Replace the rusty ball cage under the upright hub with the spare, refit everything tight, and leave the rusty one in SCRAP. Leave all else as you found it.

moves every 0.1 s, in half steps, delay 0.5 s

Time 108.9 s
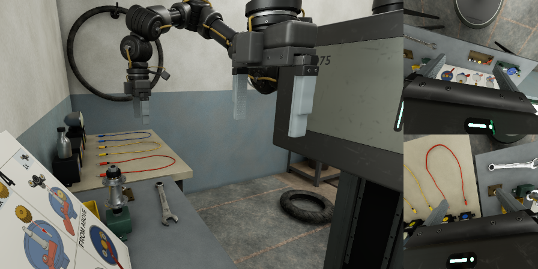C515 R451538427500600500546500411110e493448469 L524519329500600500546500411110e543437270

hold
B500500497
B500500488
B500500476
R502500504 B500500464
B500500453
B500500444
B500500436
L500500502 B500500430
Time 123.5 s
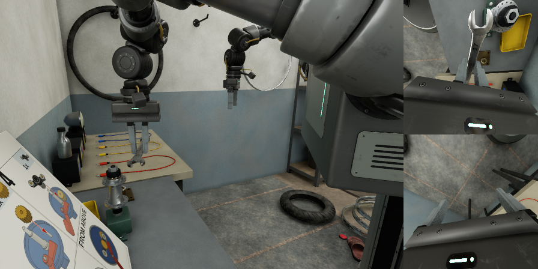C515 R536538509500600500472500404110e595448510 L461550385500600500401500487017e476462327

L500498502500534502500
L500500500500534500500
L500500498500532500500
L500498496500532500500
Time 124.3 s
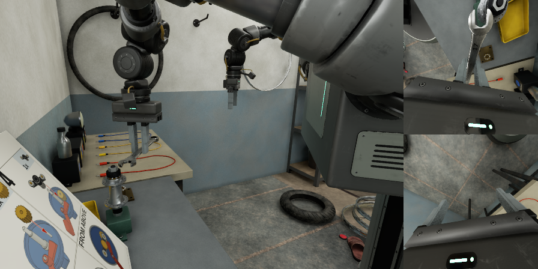C515 R536538509500600500472500404110e595448510 L461550385500600500402500519017e476460328

L499500488e500494490
L501500484e500494490
L501498486e499496488
L501498488
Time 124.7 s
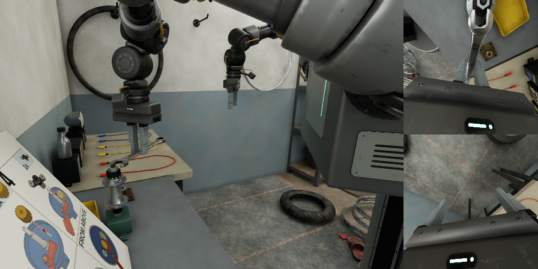C515 R536538509500600500472500404110e595448510 L460550383500600500407500536017e477459326

L501498488
L501498488
L501498486
hold
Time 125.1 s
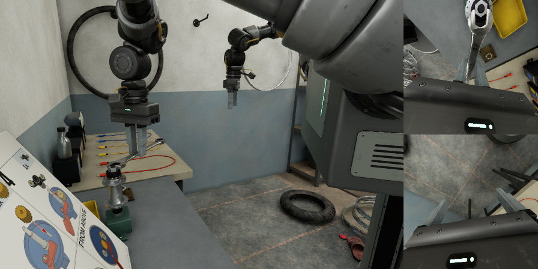C515 R536538509500600500472500404110e595448510 L460550381500600500407499536017e477458324

hold
hold
L496500498498490500500
L490500502498482500500
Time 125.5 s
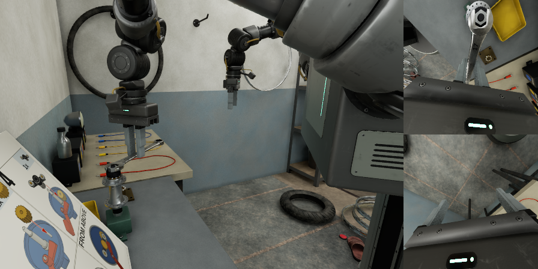C515 R536538509500600500472500404110e595448510 L460550379500600500407500536017e476458321

L486500503500476500500
L482498503500470500500
L476498503500462500500
L474498501500460500500
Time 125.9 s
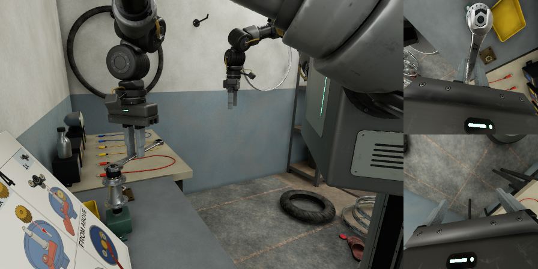C515 R536538509500600500472500404110e595448510 L460550378500600501407499536017e476458322

L474498499500460500500
L474498497500460500500
L474498495500460500500
L476498495500462500500
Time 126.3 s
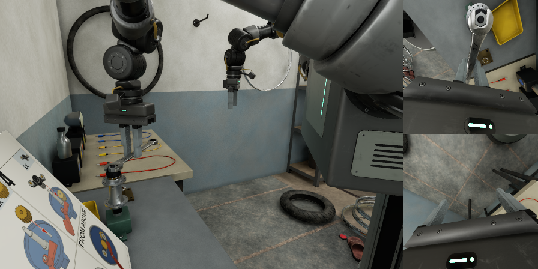C515 R536538509500600500472500404110e595448510 L457550379500600500402500521017e475460323

L476498493500462500500
L480498491500466500500
L488500494500480500500
hold
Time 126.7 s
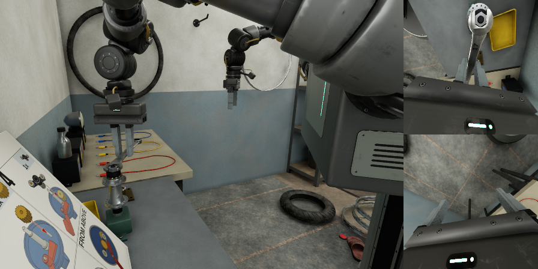C515 R536538509500600500472500404110e595448510 L451550379500600500400500493017e474463324

hold
hold
L494498512e505498516
L485498523500500500500e509500534
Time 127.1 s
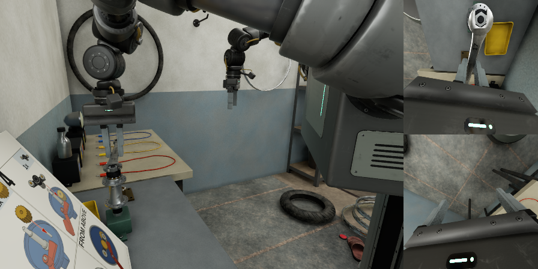C515 R535538509500600500472500404110e595448510 L446550378500600500405500469017e474465325

L479498535e512504547
L476500539
L482508545
L492518548
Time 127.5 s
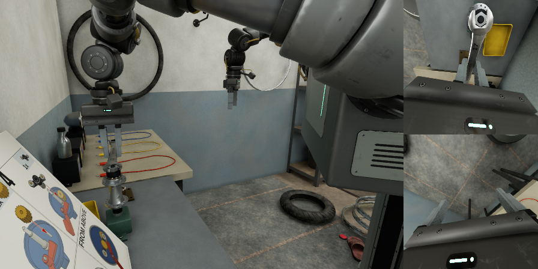C515 R536538509500600500472500404110e595448510 L446550378500600500406500467017e474465326

L520532539
L549546520
L572556499
L587562484
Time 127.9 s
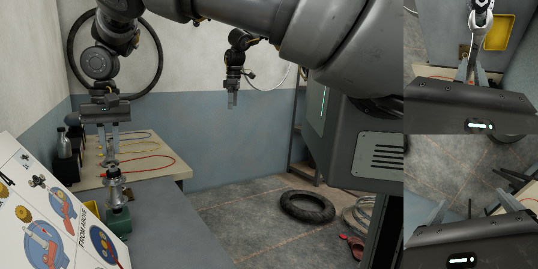C515 R536538509500600500472500404110e595448510 L441550386500600500406500467017e477467337

L593566474e478524455
L591568472500502500500
L583568471
L571568475
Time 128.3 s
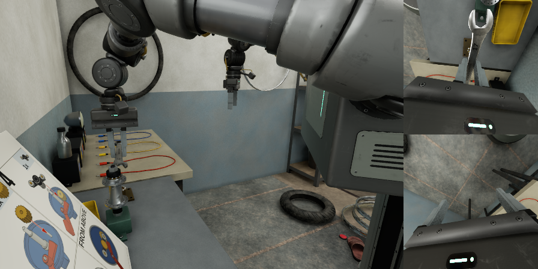C515 R536538509500600500472500404110e595448510 L447559392499600500406499467017e475473338

L545560482500500498500
L522550489
L508534496
L502520500
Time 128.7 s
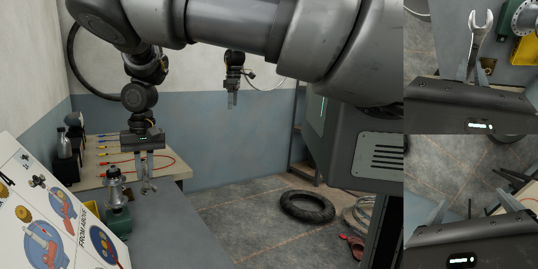C515 R536538509500600500472500404110e595448510 L466573387499600500405499468017e471480331

L500508500
hold
hold
L500502500500500500521
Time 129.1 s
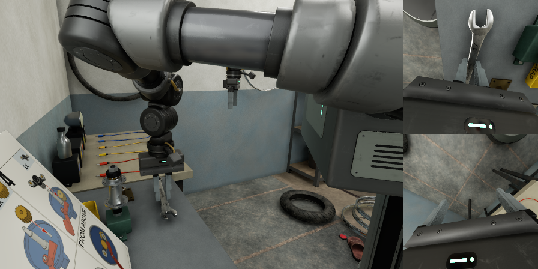C515 R536538509500600500472500404110e595448510 L475585384500600500405500468017e469488330

hold
hold
hold
L502500500500502500500
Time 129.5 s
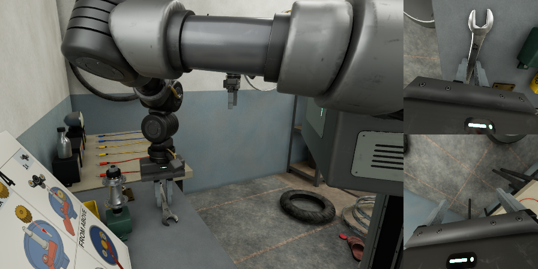C515 R536538509500600500472500404110e595448510 L475587384500600500405500468017e469489330

L502486500500504500500
L500468498500512500500
L498454498500538500500e506454496
L496452496500564500489e508446494
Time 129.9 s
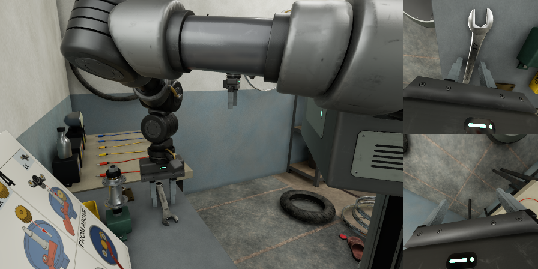C515 R536538509500600500472500404110e595448510 L475587384500600500405500468038e469489330

L494448492500586500500e510442492
L491446488500598500500e511442486
L489448488500604500500e513442485
L487452483500608500500e515446487
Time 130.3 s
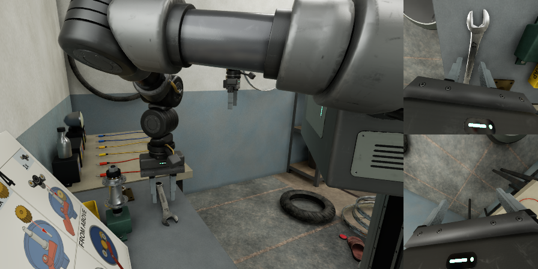C515 R536538509500600500472500404110e595448510 L475581384500600500402500481038e470484330

L485454481500608500500e515448483
L483456481500608500500e515450483
L483460481500606500500e517452483
L483462479500606500500e517456483
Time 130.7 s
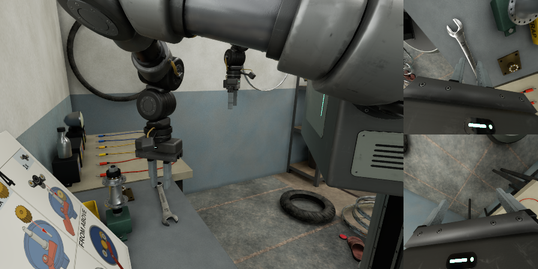C515 R536538509500600500472500404110e595448510 L473570382500600500412500547027e472471327

L483464477500606500500e517458483
L481464477500606500500e519458483
L479466473500606500500e513470477
L477466473500606500500e507480472
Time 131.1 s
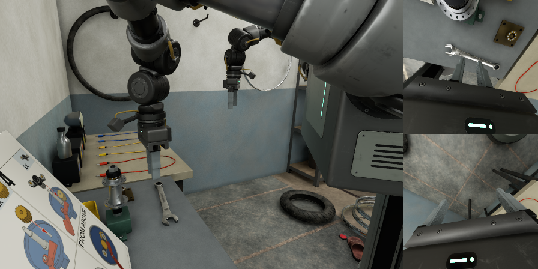C515 R536538509500600500472500404110e595448510 L469561378500600500472500596027e475460323

L475466471500608500500e503486470
L473470471500608500500e503488470
L471472469500608500500e501494468
L469474465500606500500e501494468
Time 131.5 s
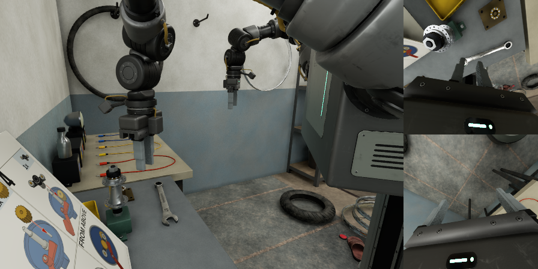C515 R536538509500600500472500404110e595448510 L465553373500600500547500588027e479452319

L470482463500600500500e497500466
L470494463500590502500e493508468
L477512473500572500500e487522477
L489526486500548500500
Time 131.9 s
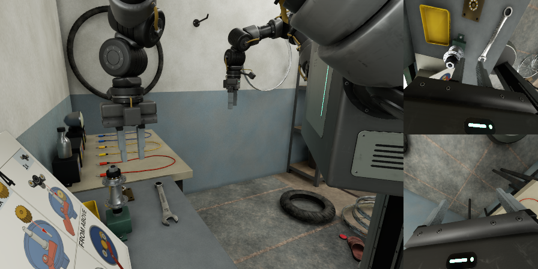C515 R536538509500600500472500404110e595448510 L460547366500600500596500528027e479450312

L496530496500524500500
L500526500
L502516500
hold
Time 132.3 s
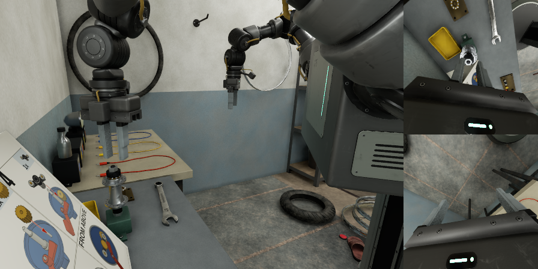C515 R536538509500600500472500404110e595448510 L454545359500600501594500465027e478451306

hold
hold
L500498502500500500473
L500496502500492500500
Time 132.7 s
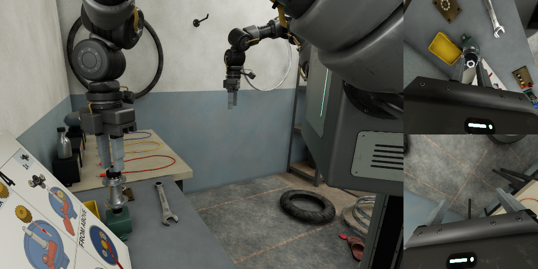C515 R536538509500600500472500404110e595448510 L453551359500600500589500455027e476455306

L500498500500452500500
L500500500500406500500
L500500498500382500500
L500500498500378500500
L500500498500378500500
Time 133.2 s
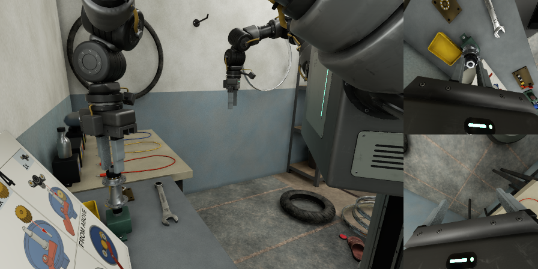C515 R536538509500600500472500404110e595448510 L453550359500600500590500455027e476455306

L500500498500378500500e492516498
L500500500500378500500
L500500500500378500500e496512500
L500500500500378498500e500502502
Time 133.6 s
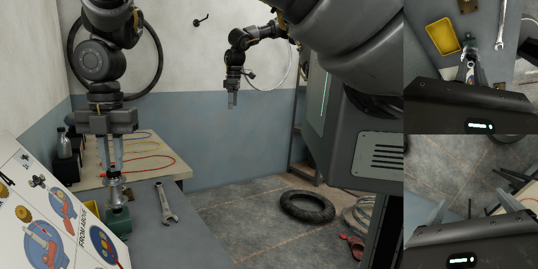C515 R536538509500600500472500404110e595448510 L453550359500600501598500521016e474459304

L500500500500378498500
L500500500500378500500e500498500
L500500500500378500500e502496502
L500500500500378500500e502496502
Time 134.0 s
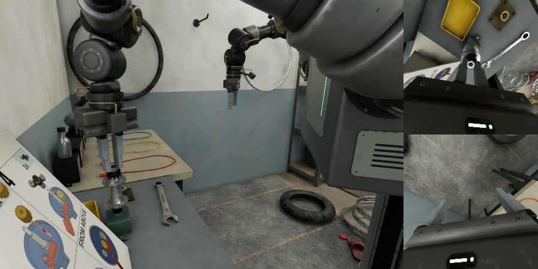C515 R536538509500600500472500404110e595448510 L453550359499600500545500589016e473462303

L500500500500378500500e502496500
L500500500500380500500
L500500500500380500500e500500500
L500500500500378500500e500498500
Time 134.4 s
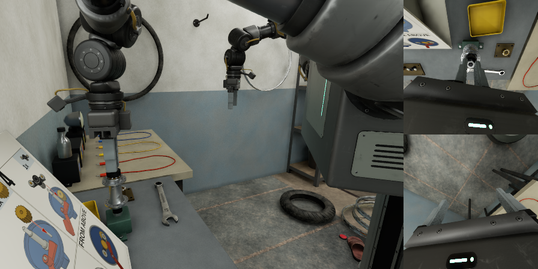C515 R536538509500600500472500404110e595448510 L453550359500600500459500591016e473462303

L500500500500376500500e500500500
L500500500500378500500e502496500
L500500500500382500500
L498500500500388500500
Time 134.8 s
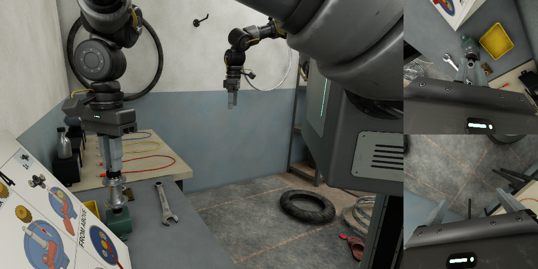C515 R536538509500600500472500404110e595448510 L453550359500600500403500525016e473462303

L498500500502402500500e494514494
L498500500500440500500
L498500500500476500500
hold
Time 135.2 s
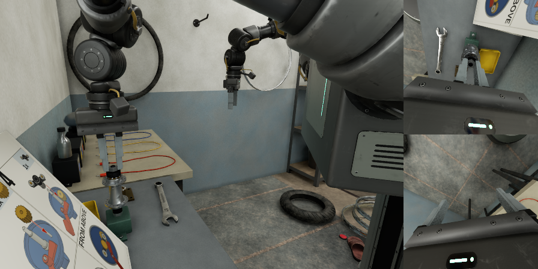C515 R536538509500600500472500404110e595448510 L453550359500600500420500440016e473462303

hold
L498500500500500500510
L498500500500502500508
hold
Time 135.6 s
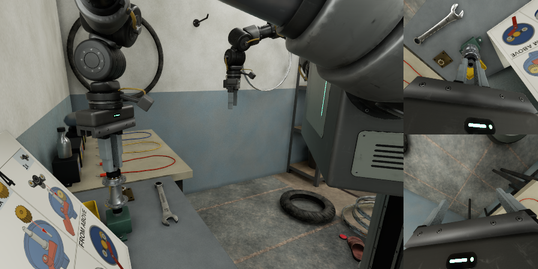C515 R536538509500600500472500404110e595448510 L453550359500600500465500406016e472464303

hold
L500500500500508500500
L502500500500550500500
L502500500500594500500
L500500498500618500500e510478504
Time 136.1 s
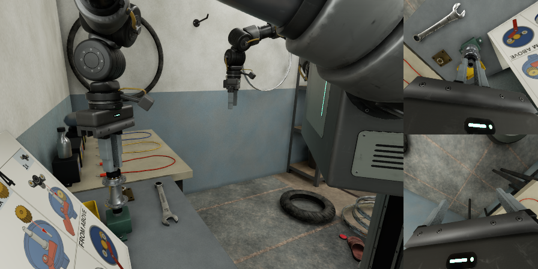C515 R536538509500600500472500404110e595448510 L453550359500600500466500406023e472464303

L500498500500622500500
L500498500500620500500
L500500500500622500500e510478506
L500502500502622500500
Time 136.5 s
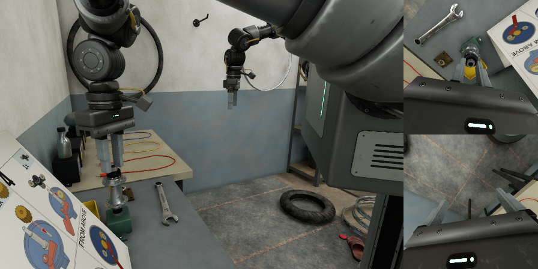C515 R536538509500600500472500404110e595448510 L453550359500600500444500417024e472463303

L500500500502622500500
L500500500500622500500e512478510
L500498500500622502500e508484508
L502498500500622502500
